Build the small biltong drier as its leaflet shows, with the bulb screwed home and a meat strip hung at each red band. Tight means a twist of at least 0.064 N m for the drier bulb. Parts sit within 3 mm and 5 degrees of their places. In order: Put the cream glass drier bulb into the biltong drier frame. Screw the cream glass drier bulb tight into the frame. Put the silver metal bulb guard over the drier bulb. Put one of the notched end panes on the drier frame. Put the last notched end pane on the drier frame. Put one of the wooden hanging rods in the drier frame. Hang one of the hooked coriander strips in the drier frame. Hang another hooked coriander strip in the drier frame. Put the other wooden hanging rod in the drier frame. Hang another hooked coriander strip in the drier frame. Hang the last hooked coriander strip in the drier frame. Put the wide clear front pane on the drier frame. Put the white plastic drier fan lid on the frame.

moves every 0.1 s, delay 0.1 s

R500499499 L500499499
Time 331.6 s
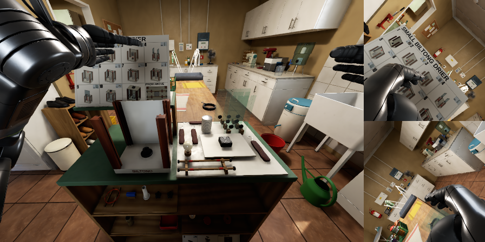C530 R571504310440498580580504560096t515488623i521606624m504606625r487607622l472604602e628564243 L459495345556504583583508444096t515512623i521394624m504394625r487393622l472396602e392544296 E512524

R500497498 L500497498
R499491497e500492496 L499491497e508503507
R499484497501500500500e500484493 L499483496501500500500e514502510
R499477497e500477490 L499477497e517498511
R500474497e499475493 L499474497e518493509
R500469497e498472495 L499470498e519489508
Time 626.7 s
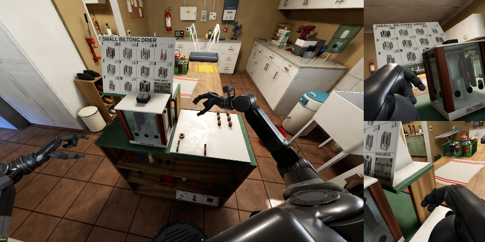C542 R519593376424565500487484598071t515504625i524590626m506590626r490540566l479539560e599604294 L391610327573556538483570431040t515491625i515416626m507456574r490459566l478460559e388612229 E480542

hold
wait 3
R499499499 L501499500
hold
hold
L501499499
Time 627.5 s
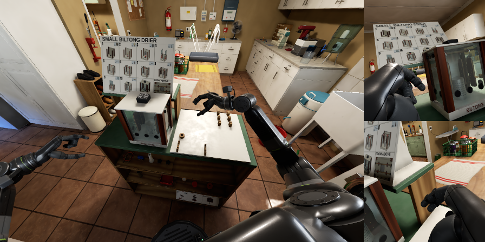C542 R519593376424565500487484598071t515504625i524590626m506590626r490540566l479539560e599604294 L392610328573556538483570431040t515491625i515416626m507456574r490459566l478460559e388612229 E480542

hold
hold
hold
hold
hold
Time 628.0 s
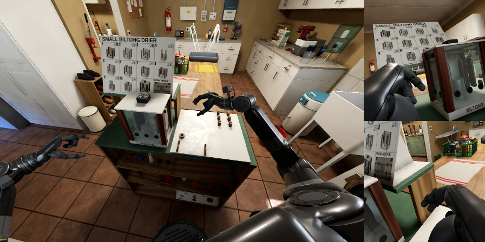C542 R519593376424565500487484598071t515504625i524590626m506590626r490540566l479539560e598604294 L392610328573556538483570431040t515491625i515416626m507456574r490459566l478460559e388612229 E480542

hold
hold
hold
hold
hold
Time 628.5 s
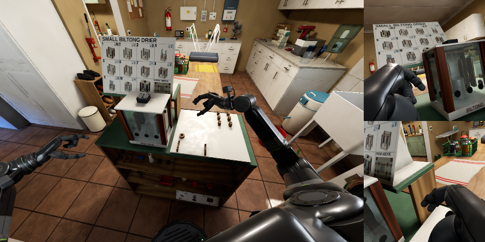C542 R519593376424565500487484598071t515504625i524590626m506590626r490540566l479539560e598604294 L392610328573556538483570431040t515491625i515416626m507456574r490459566l478460559e388612229 E480542

done
